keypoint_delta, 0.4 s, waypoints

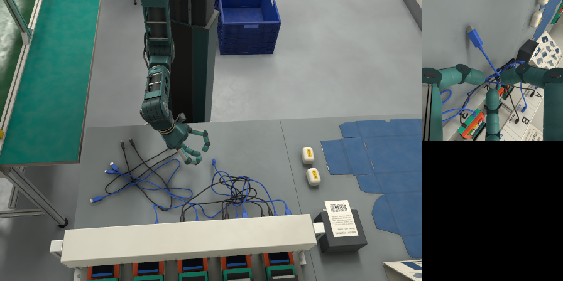R 15 993 551, 76 57 -32, 44 -80 -40, 24, tips 0 -20 137, 18 10 136, -17 10 137. Base. Camera 1086, 4 85 52, 100 -4 0

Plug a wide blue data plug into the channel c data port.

R491505464507502533522493565t500500500i500500500m500500500
